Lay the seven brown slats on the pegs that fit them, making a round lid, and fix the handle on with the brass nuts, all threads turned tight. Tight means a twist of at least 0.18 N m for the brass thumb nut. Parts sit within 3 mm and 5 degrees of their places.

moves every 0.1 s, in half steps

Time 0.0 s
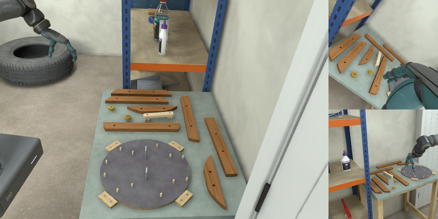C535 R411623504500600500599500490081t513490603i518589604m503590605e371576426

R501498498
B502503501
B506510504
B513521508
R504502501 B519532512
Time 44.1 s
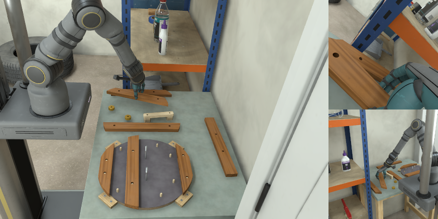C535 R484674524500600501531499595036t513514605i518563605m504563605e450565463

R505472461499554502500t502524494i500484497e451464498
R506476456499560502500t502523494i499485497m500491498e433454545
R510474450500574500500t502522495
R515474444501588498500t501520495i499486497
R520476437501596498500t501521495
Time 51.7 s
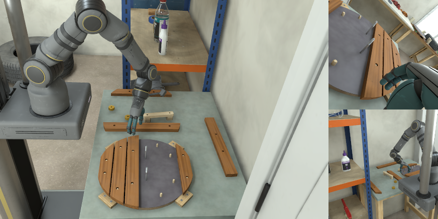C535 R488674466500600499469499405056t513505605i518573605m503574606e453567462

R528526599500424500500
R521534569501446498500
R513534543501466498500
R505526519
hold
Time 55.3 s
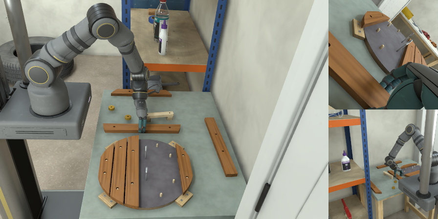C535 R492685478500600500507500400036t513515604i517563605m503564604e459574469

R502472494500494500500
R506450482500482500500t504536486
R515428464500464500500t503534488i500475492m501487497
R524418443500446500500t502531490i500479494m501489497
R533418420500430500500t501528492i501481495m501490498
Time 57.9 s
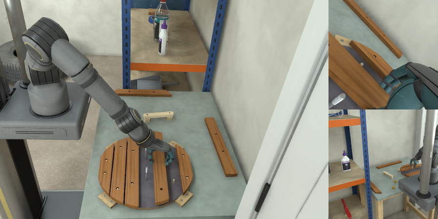C535 R510677423500600501600500507036t513513605i517562605m504563605e432572421

R502504497t502524494i500484496
R503508500m500492497
R503510500
R503512500t502525494
R500512500t502526493i499483495m500491497
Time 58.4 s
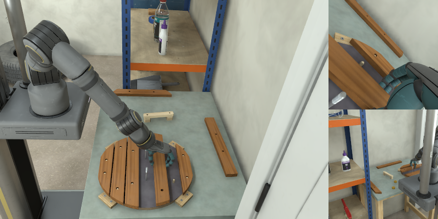C535 R510678423500600501600500507036t512513605i518562605m503563605e432573420

R500512500t502527493
R500512500
R500512500t502528492i500482495
hold
hold
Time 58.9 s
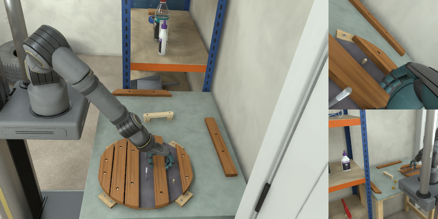C535 R510681423500600501600500507036t512513605i518562605m503563605e433576418

hold
R500500500t502526494i499483496
R500502500t501512498i500492498m500496499
Rt500499500i500501500m500501500
R502500501t500499500
R502498501t500499500i500502500m500502500
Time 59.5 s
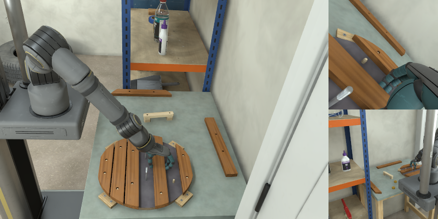C535 R510682423500600501600500507040t513511605i518564605m503564605e433576418

R502494501t500499500i500502500m500502500
R506482509500496500500t500497500i500504500m500504500
R513468523500488500500t500491499i500509500m500509500
R521456551500474500500t500493500
R528452579500460500500t500496500
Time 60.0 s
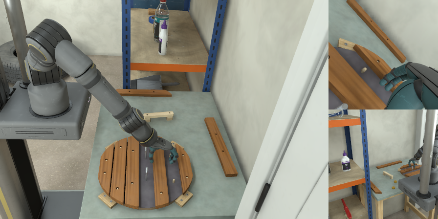C535 R512677427500600501599500515056t512504604i518572605m503573605e434573422

R520458609500450500500
R507470629500444500500t500501500
R489482640500444500500
R475492645500446500500
R466498643500448500500
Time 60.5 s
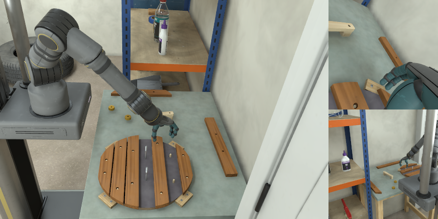C535 R512672453500600500587500549056t512504604i518573605m503574605e437568429

R464500643500450500500
R462502642502450501500
R464500643502450501500
R462502642502450501500
R462500642500450500500
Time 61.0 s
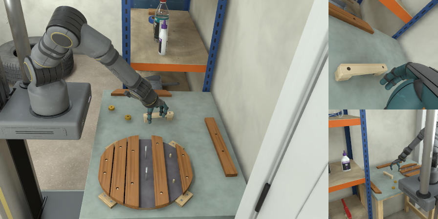C535 R505672481500600500565500576056t512504604i518573605m503574605e442568434

R461502644500450500500
R461502644500450500500
R461504644502450501500e546508565
R462504642502452501500e545510572
R462504642502452501500
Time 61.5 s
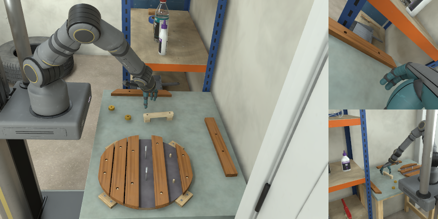C535 R497673510499600500535500594056t512504604i518573605m503574605e450569446

R464504643500454500500
R462508642501452498500
R463512640501454498500
R466520630503456500500
R471526614502462501500
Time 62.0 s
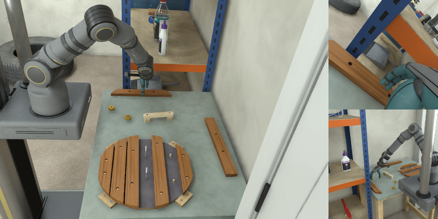C535 R490675536500600500507500600056t512504604i518573605m503574605e459574463

R477532583500472500500
R484532553500480500500
R492522527
R497512510
hold
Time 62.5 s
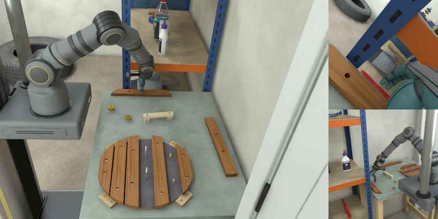C535 R487680547499600500493500600056t512504604i518573605m503574605e463580472

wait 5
R500498497
hold
hold
R501498498
hold
hold
R501508498
R501518498
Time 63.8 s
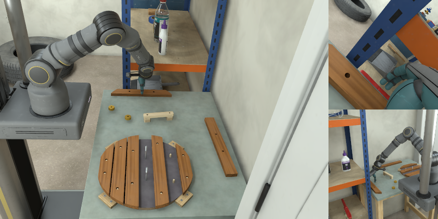C535 R487680547499600500493500600056t512504604i518573605m503574605e463580472

R501524498
R501522498
R501516498
hold
hold
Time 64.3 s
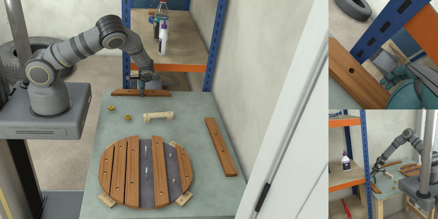C535 R487684547499600500493500600056t512504604i518573605m503574605e465583472

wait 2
Rt500506500i500494500m500494500
Rt500511500i500489500m500489500
Rt500512500i500488500m500488500
Rt500507500i500497500m500493500
Rt501508499i500496499m500499500
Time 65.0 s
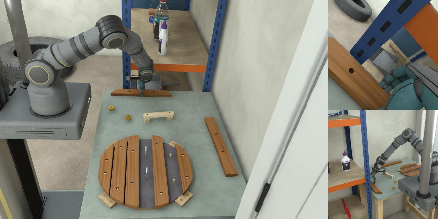C535 R487684547499600500493500600039t512513605i518564606m503564605e465583472

Rt502522495i500487497m501495498
Rt503535488i499477494m501490497
Rt503535487i499476493m501488496
R502490491500502500500t504537486i499473492m500485496
R505478481500506500500
R513464457500514500500t504536486
R519456429500524500500t503535487i499475492m500487496
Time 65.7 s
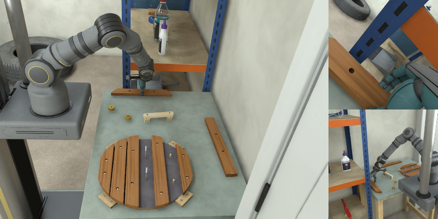C535 R488683546499600500494500600036t513515605i518563605m503564605e464581470

R528454401500534500500t503531490i499479494m500488497
R534452380500542500500t502528491i500481495m500490497
R537454370500546500500t502525493i500483496m501491498
R539458364500548500500t502523494i500484497
R538466361500550500500t502523494m501492498
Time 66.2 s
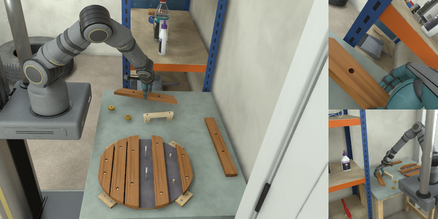C535 R494673523500600500523500597036t513515605i518563605m504564605e455571454

R538476358500550500500t502522495i500485497m500492498
R538486358500552500500
R536494357499552502500e453484446
R539498356499552502500t502524494i499484496m500491498e456488452
R539500356500552500500t502526493i499483495m500490497e460492457
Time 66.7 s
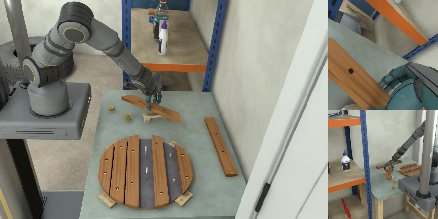C535 R501670497500600501552500585037t513514605i518563606m504564605e445567441

R539500356500552500500t502528492i499481495e463496459
R539500356500552500500t503530491i499481495m500489497
R539502356500554500500t503531490i499480494
R539502356500554500500
R538502358500554500500
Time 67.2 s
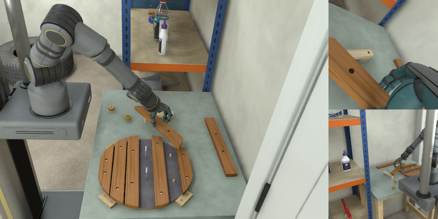C535 R509670469500600501579499561036t513514604i517563605m503563605e439567433

R538502358499552502500
R538504358497552500500t503530491i500481495
R540506359498552499500t502528492m501490497
R538512365498550499500t502527492i500482495
R535518375500546500500t502526493i500483496m500491497
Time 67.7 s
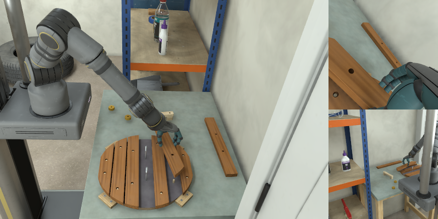C535 R518671438500600501597500525036t512514605i518563605m504563605e438569429

R528524398500536500500t502525493i499484496
R520530427500526500500
R512526458t502524494m500492498
R506518479498508499500t502525493
Rt502527493i500483496m501491498
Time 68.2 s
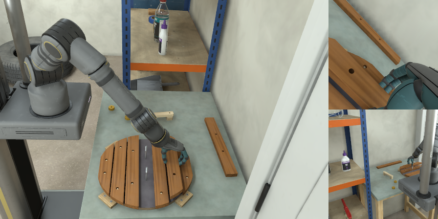C535 R522676423500600501600500507036t512514605i517563605m503563605e441574426

hold
Rt502527492
Rm500490497
hold
hold
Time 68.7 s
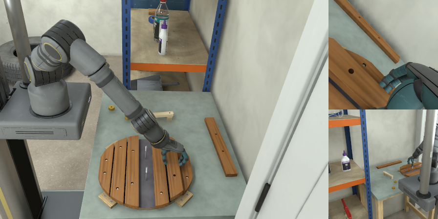C535 R522677423501600501600499507036t512514604i518563605m503564605e441574426

R500498503
hold
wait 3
R500500500
R500502500
R500504497
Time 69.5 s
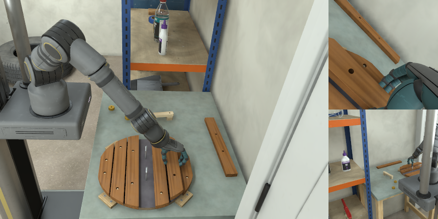C535 R522677423501600501600499507036t512514604i518563605m503564605e441574426

R500506497
R501508498
R500508500
R500508500
R500504500
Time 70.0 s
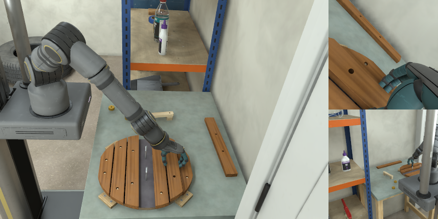C535 R522679423501600501600499507036t512514604i518563605m503564605e442575425

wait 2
R500500500t502521495i499486497m500492498
Rt501507499i500495499m500497499
Rt500499500i500501500m500501500
Rt500499500
R500498500t500499500i500502500m500502500
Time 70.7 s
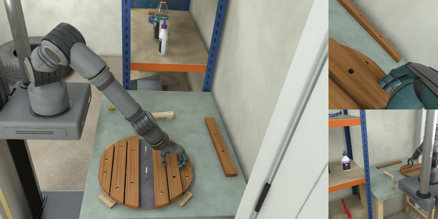C535 R522679423501600501600499507040t512512604i518565605m503565605e442576425

R502494501t500498500i500502500m500503500
R510482507t500494500i500506500m500506500
R522470517t500491500i500509500m500509500
R549466538500498500500t500494500i500507500m500506500
R576470558
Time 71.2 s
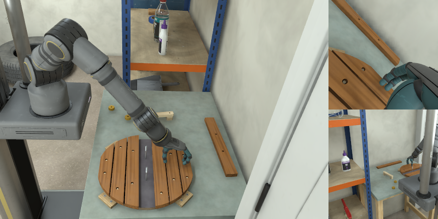C535 R523676424501600501600499507053t512506605i518572606m503572605e443573429

R601480579500496500500
R615488590
R620496594500496500500
R621502595
R622504598500496500500
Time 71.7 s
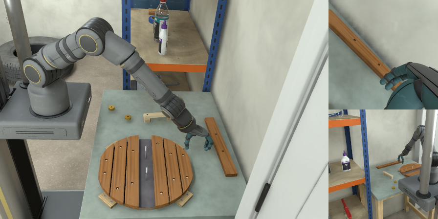C535 R546673442500600501600500509056t512505604i518573606m503573605e459578447

R620508597
R614516592498496499500
R599524581
R572534560
R544538538
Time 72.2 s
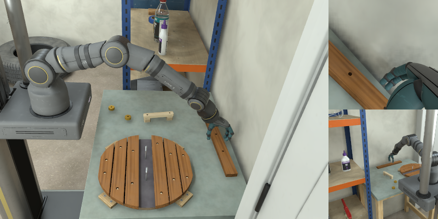C535 R567676459500600501599500511056t512505604i518574606m503573605e471597462

R521530519
hold
R503504500
hold
hold
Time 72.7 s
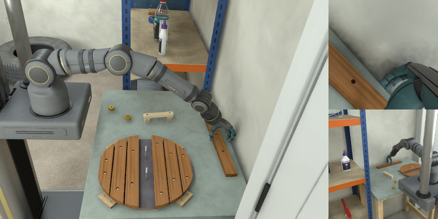C535 R570680462500600501599500511056t512505604i518574606m503573605e472603464

hold
hold
R500500497
R501500496
hold
R500498497
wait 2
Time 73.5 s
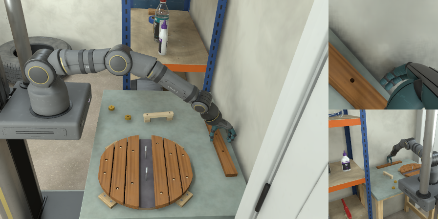C535 R570680461500600501599500511056t512505604i518574606m503573605e472603463

hold
R500510500
R501518498
R501524498
R501522498
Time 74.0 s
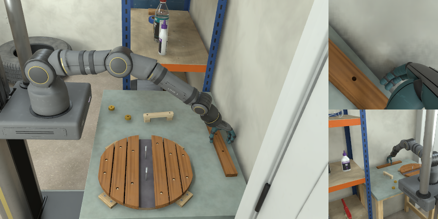C535 R570682461500600501599500511056t512505604i518574606m503573605e473605463

R498516499
R500508500
hold
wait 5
R499500502
hold
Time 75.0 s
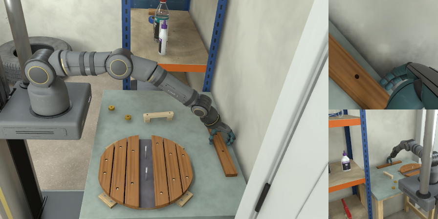C535 R570684461500600501599500511056t512505604i518574606m503573605e473606463

hold
hold
hold
Rt500506500i500495500m500494500
Rt500512500i500490500m500489500
Rt500512500i500489500m500488500
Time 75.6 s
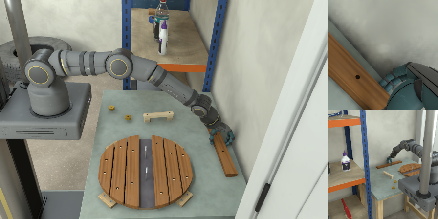C535 R570685461500600501599500511043t512511605i518567606m503567605e473606463

Rt500503500i500496500m500499500
Rt501509499i499495499m500498499
Rt502524494i499487497m500493497
Rt504537487i499478494m501487496
Ri500478494
R495490496t504537486i500474492m501485496
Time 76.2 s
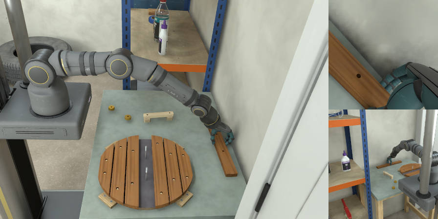C535 R570685461500600501599500511036t513516604i517564605m503565605e473606463

R486474492m500484496
R466460479
R437450464t503535487i498477493m500486496e470396480
R409450448500502500500t503532489i498479494m500487497
R388450439t503529491i498482495m500489497
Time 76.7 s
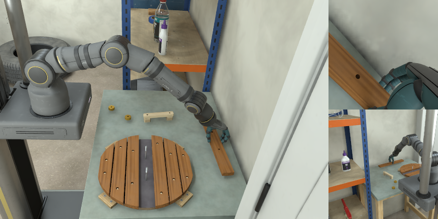C535 R562678457501600501599499511036t512515605i519563605m504564605e469592460

R377452434t503526492i498483496m500490497
R373454433t502524493i499484496
R371458432500502503500t502523494i499485497m500491498
R371458432
R369460431t502525493
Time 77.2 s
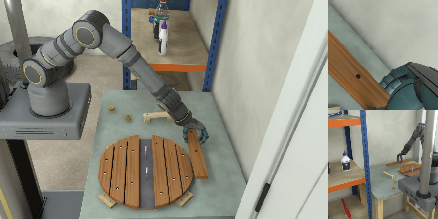C535 R538669444501600501600499509036t513515604i517564605m503564605e453572446

R369460431500502500500i500484496m500490497
R369462431t502527492i500483496
R369466431500502500500t502529491i500481495m500489497
R374474431500502503500t502530491m500488497
R383486436
